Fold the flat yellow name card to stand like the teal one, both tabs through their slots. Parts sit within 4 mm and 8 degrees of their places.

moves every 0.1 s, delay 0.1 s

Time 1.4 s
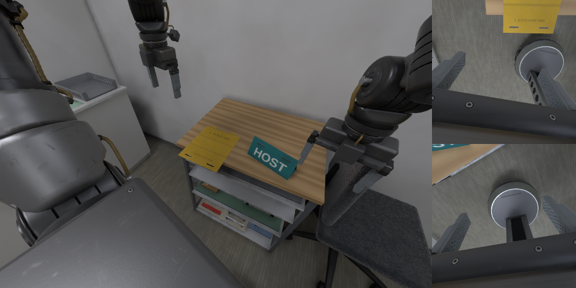C543 R567578308500600500575500434110e576479246 L460558376500600500575500434110e419480327 E541544

hold
B500500503
B500500511
B500500522
L498500500 B500500534
B500500544
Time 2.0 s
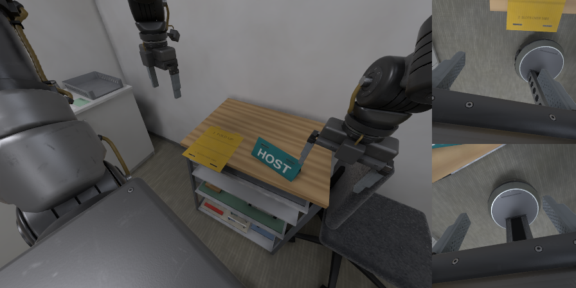C543 R567578308500600500575500434110e576479245 L460558376500600500575500434110e420480328 E541544

B500500553
R499500500 L499500499 B500500561
R499500500 B500500570
B500500575
L498499500 B500500580
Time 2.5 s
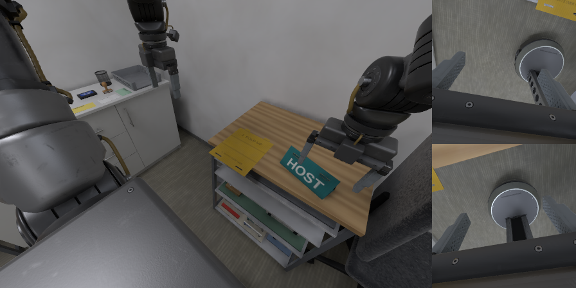C543 R567578308500600500575500434110e577479244 L460558376500600500575500434110e421481329 E541544

B500500583
B500500585
R500499500 L500500499 B500500585
B500500582
B500500579
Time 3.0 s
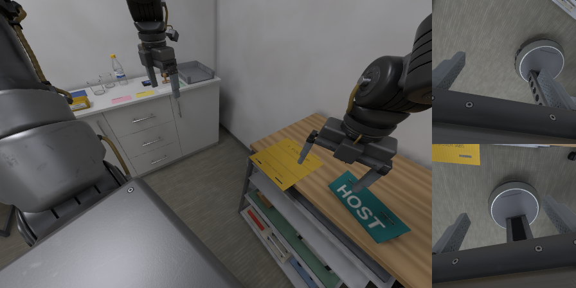C543 R567578308500600500575500434110e577479244 L459558376500600500575500434110e422481329 E541544

B500500574
B500500567
R501500499 B500500560
L501499500 B500500550
L502499500 B500500541
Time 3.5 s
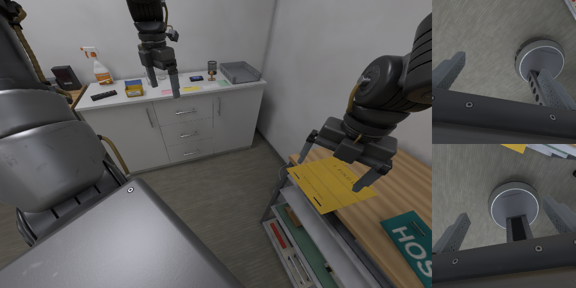C543 R567578308500600500575500434110e577479245 L460558376500600500575500434110e420481328 E541544

R502500499 B500500531
L502500499 B500500520
hold
R501500499 L502500500 B508500504
B523500506
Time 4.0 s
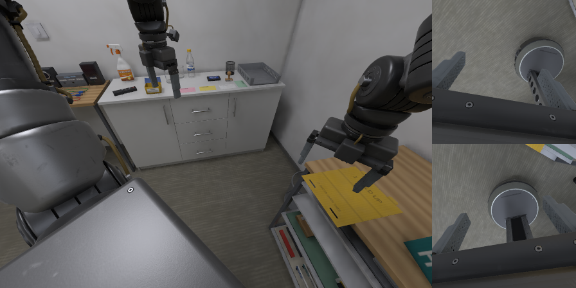C543 R568578308500600500575500434110e576479246 L460558376500600500575500434110e419481327 E541544

R502501501 B540500512
B551501516
B557501518
B559501518
B554501516
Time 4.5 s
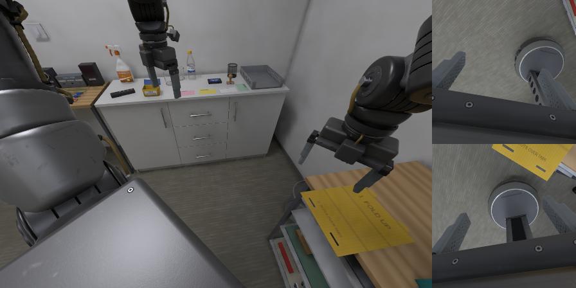C543 R567578307500600500575500434110e574478243 L460558376500600500575500434110e417481324 E541544

L499498497 B544501514
B529500509
B513500503
hold
hold
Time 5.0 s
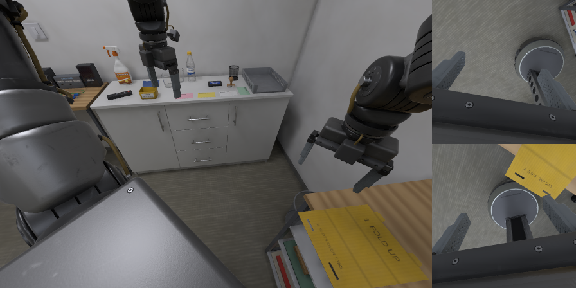C543 R567578307500600499575500434110e576478245 L460558376500600499575500434110e418480326 E541544

hold
hold
hold
E493500
E473499
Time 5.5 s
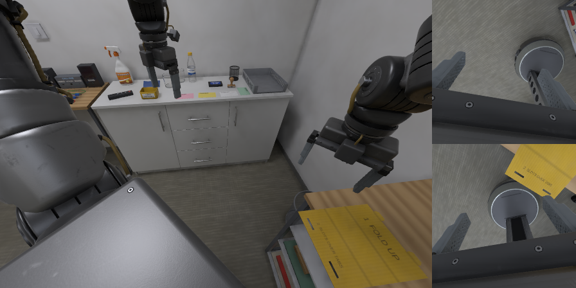C543 R567578307500600500575500434110e576478246 L460558376500600500575500434110e419480327 E541544

E443499
E409498
E379497
E356496
E344496
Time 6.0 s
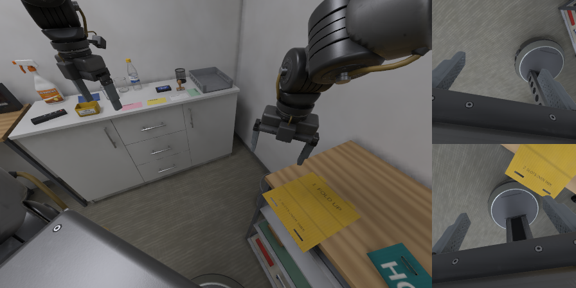C542 R534578327500600500594500467110e565479273 L409558350500600500594500467110e389481289 E519543

E344496
E354496
E375497
E407498
E444499
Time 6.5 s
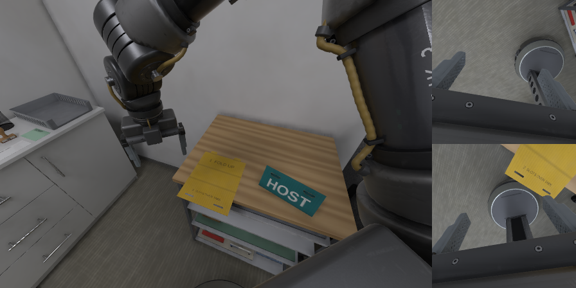C541 R459578323500600500591500540110e519479305 L352558255500600500591500540110e379481196 E476542

hold
hold
hold
hold
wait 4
L500501499501499499500
